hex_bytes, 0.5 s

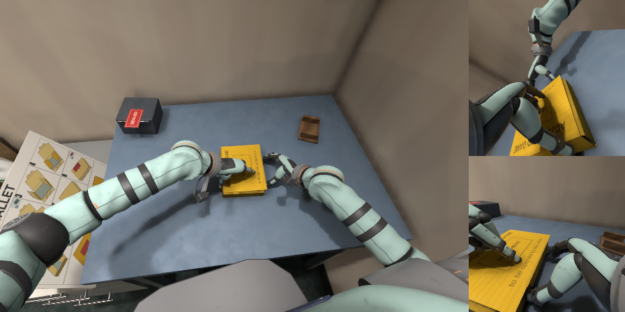R 111 589 351, -65 76 5, 4 -4 100, 70, tips 12 -2 103, 18 81 105, 3 81 105. L 27 571 315, 19 98 10, -91 21 -35, 66, tips 14 16 100, 13 -89 104, 5 -37 62. Base. Head -17 50. Camera 1390, 2 82 57, 100 -3 0

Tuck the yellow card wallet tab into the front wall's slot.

7FB80880C85980783F2C48128157FC8008008008008008008048028267607CB7FB5DC800800805800800800800800800800800800800800
